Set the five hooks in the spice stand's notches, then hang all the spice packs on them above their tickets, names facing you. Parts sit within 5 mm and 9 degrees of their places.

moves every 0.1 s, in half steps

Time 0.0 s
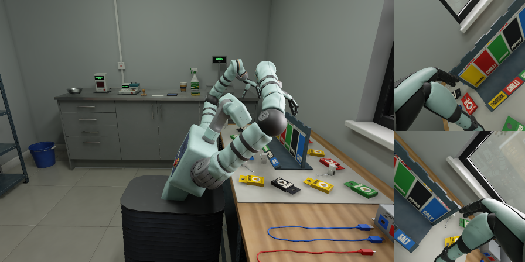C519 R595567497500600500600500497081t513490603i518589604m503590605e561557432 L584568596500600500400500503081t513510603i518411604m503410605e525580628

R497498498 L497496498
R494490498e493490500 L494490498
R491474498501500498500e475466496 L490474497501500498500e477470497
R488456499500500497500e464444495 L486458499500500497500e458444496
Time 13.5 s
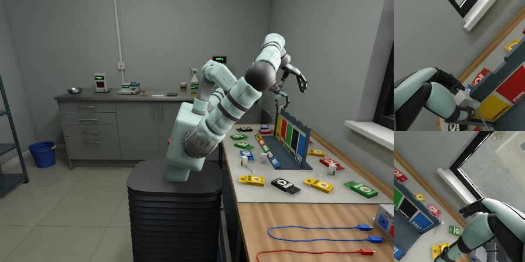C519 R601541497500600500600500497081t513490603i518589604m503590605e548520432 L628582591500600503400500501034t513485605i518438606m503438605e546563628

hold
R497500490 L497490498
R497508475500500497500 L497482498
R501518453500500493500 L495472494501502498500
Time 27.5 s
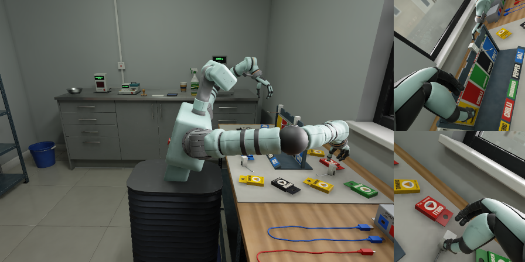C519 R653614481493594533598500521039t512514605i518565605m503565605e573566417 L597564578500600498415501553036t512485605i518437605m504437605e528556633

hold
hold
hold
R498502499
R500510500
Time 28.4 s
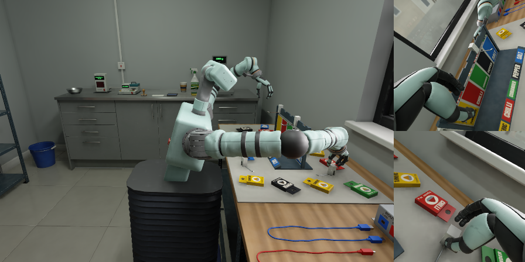C519 R653622481493594533598500521032t512518604i518562605m503562605e574570417 L597564578500600498415501553036t512485605i518437605m504437605e528556633

R498520499i500496500m500495500 L497496498
R498510499t500503500i500496500m500496500
R496502499t500504500i500496500m500496500
Rt500504500i500496500m500496500
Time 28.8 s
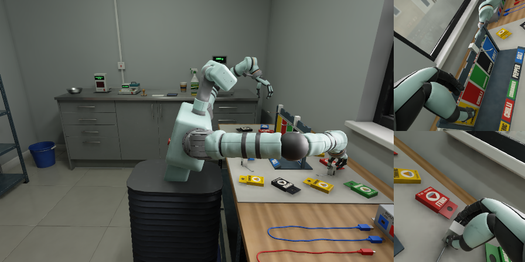C519 R653624481493594533598500521023t513522604i518557605m504557605e574572417 L597564578500600498415501553036t512485605i518437605m504437605e528556633

Rt500504500i500496500m500496500
Rt500504500i500496500m500496500
Rt500504500i500496500m500495500
Rt500503499i500499500m500499500
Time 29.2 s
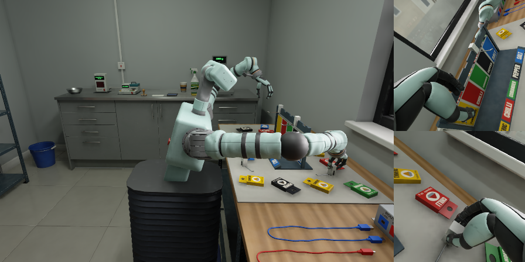C519 R653624481493594533598500521018t513524605i518554605m503554606e574572417 L597564578500600498415501553036t512485605i518437605m504437605e528556633

Rt501510497i500495498m500498499
R498498499t502517494i500491497m500496498
Rt502518493i499489496m500494497
R497496498t501518494i499488496m500493497
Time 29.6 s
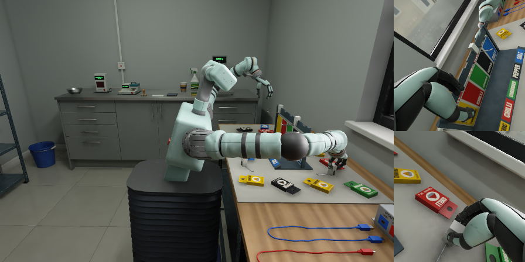C519 R653624481493594533598500521015t513526604i518554605m503554605e575572417 L597564578500600498415501553036t512485605i518437605m504437605e528556633

R497488498
R496474499
R494456501501502498500
R492438504
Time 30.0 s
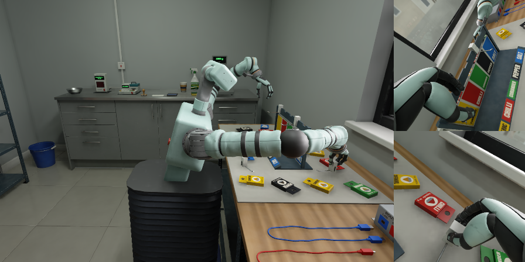C519 R653618482494594534598499520015t513526604i517554605m503554605e574569417 L597564578500600498415501553036t512485605i518437605m504437605e528556633

R488420506500504500500
R486408509499508502500
R483400512500508500500
R479398514502508501500
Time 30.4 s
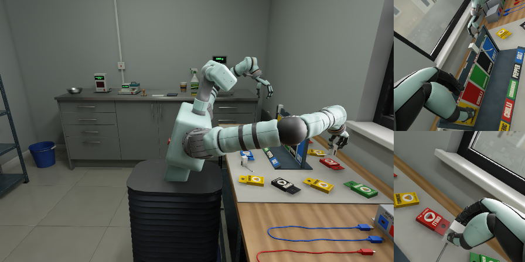C519 R650598484495594534599499515015t513526604i517554605m503554605e571559418 L597564578500600498415501553036t512485605i518437605m504437605e528556633

R479396514502508501500e489446521
R480396513500508500500
R479398514500508500500
R475404519500510500500
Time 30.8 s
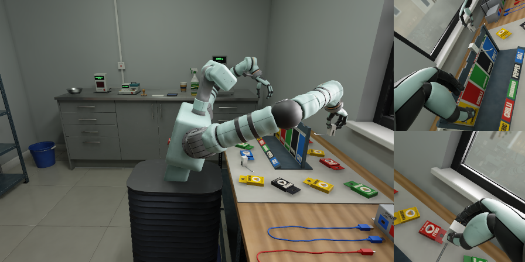C519 R646576488497594534600500509015t513526604i517554605m503554605e568547422 L597564578500600498415501553036t512485605i518437605m504437605e528556633

R464420528500510500500
R452442536500508500500
R440470549500508500500
R429492559500508500500
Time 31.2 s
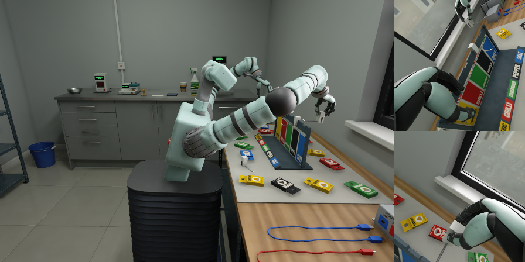C519 R635566497499594534600500502015t513526604i517554605m503554605e564538425 L597564578500600498415501553036t512485605i518437605m504437605e528556633

R436506554500508500500
R449514544500506500500
R467516527
R483514512
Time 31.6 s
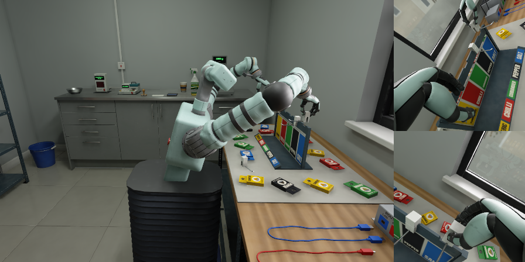C519 R626569506501594534600500498015t513526604i517554605m503554605e562535428 L597564578500600498415501553036t512485605i518437605m504437605e528556633

R493508502
hold
hold
hold
R498500499501502498500
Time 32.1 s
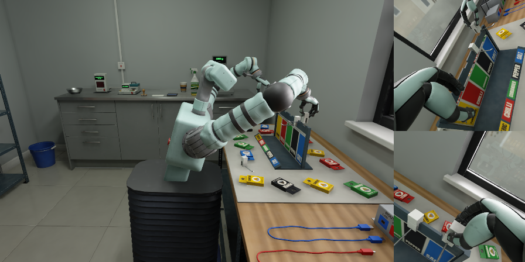C519 R626570506501594534600500498015t513526604i517554605m503554605e562535428 L597564578500600498415501553036t512485605i518437605m504437605e528556633

R498504499
R498508496500500497500
R498512496
R497516498500500497500
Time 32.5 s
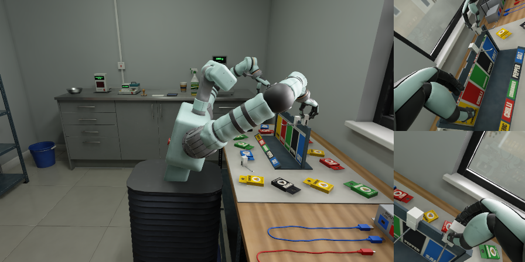C519 R626573506503594534600498498015t513526604i517554605m503554605e562536427 L597564578500600498415501553036t512485605i518437605m504437605e528556633

R497516498
R497520498
R497522498
R497520498
